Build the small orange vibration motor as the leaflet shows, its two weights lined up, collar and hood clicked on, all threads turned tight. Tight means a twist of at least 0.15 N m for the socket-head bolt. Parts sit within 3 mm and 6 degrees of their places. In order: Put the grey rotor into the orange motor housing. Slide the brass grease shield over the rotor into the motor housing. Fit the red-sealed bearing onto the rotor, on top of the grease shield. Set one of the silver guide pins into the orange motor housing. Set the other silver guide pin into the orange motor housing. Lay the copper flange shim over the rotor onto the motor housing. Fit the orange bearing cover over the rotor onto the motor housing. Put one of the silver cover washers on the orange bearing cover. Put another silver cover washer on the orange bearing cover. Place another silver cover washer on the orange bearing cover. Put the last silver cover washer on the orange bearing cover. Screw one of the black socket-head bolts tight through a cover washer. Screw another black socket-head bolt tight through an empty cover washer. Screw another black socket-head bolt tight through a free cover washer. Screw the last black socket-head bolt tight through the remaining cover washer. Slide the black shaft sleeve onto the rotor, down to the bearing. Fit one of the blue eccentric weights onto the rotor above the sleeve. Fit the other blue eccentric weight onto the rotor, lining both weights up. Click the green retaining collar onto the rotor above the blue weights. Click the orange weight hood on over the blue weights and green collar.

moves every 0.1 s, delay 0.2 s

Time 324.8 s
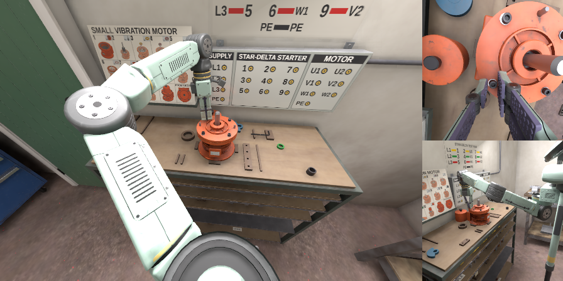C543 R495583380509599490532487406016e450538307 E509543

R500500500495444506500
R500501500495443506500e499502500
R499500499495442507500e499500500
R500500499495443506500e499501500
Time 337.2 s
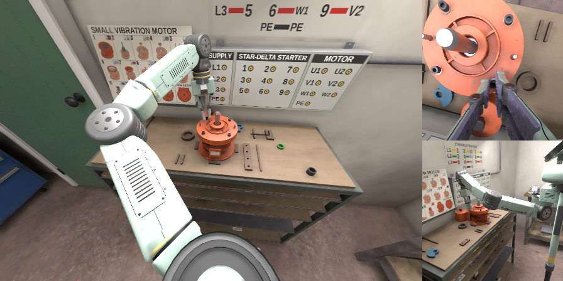C543 R495583380510599486401510496009e449550312 E509543

hold
R500499500500501500510
R500499500500501500509
hold
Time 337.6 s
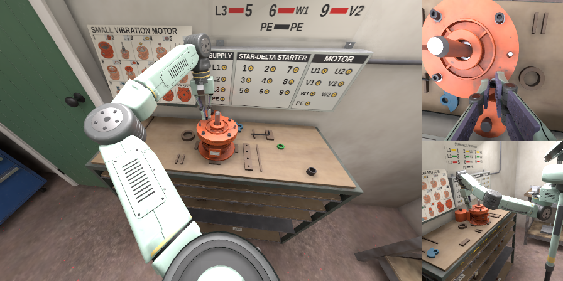C543 R495582380510599487401511501010e449550312 E509543

hold
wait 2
R500495500
R500489500
R500486500500499499503
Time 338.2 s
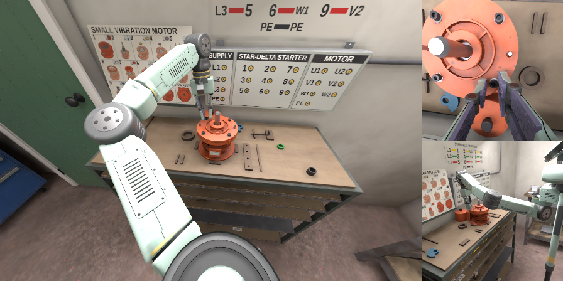C543 R495582380511599486401511502018e449549312 E509543

R501486500500498500500
R506483499500493503500
R512477498499485506500
R520470498499477509500
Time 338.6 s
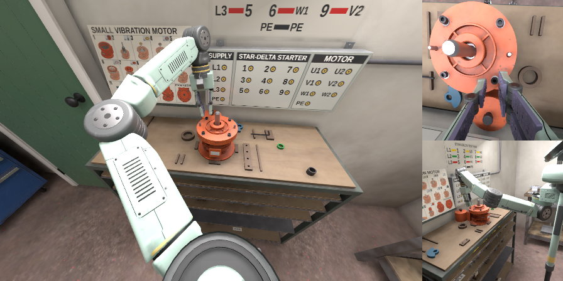C543 R495576380511599487401511499021e452545313 E509543

R527469498500471512500
R536483496501468513500
R540502496502467513497e528482505
R536522497502468512497e521491506
